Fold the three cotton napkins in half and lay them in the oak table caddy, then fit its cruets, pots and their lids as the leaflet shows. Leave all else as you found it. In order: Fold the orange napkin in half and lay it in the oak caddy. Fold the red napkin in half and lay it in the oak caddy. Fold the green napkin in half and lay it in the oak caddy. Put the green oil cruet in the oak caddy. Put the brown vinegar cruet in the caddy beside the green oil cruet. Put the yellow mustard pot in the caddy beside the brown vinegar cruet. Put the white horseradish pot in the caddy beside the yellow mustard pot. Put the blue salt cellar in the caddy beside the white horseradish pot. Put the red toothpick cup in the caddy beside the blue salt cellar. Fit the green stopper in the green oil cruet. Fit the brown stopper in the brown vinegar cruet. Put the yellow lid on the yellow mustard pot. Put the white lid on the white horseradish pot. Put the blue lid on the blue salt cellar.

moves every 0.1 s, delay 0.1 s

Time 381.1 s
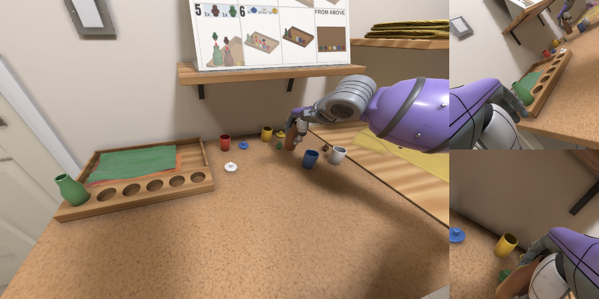C536 R554569365498598518488482598035t515520624i524569625m506569625r490543556e612530279 L386568265516594531457534417051t515486624i521420625m504420625r487419622e390531163 E483536

R468496477499495500500
R467495478500495500500
R466496479499496500500
R466497480499496500500
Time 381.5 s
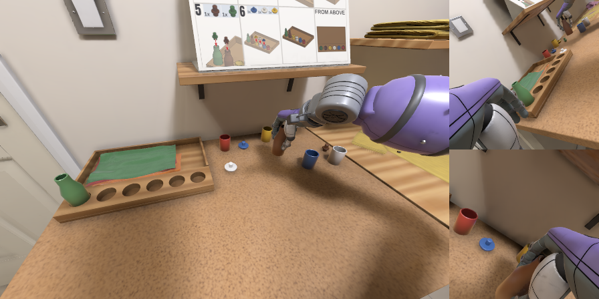C536 R541567354497598518481482597035t515520624i524569625m506569625r490543556e611529281 L386568265516594531457534417051t515486624i521420625m504420625r487419622e390531163 E483536

R466498482500496500500
R465498484500496500500
R463498485499496500500
R463498485499496500500e480494520
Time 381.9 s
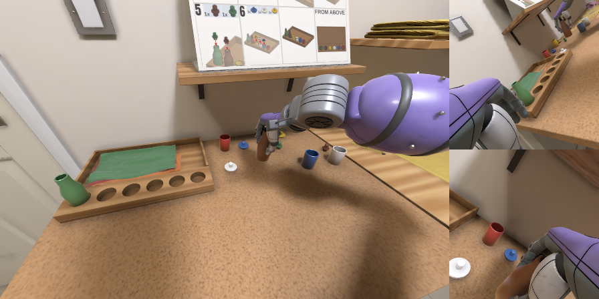C536 R526566346496598517475483595035t515520624i524569625m506569625r490543556e605528288 L386568265516594531457534417051t515486624i521420625m504420625r487419622e390531163 E483536

R464498485500496500500e478491519
R465498485500497500500
R462498485500497501500
R462499485500497500500
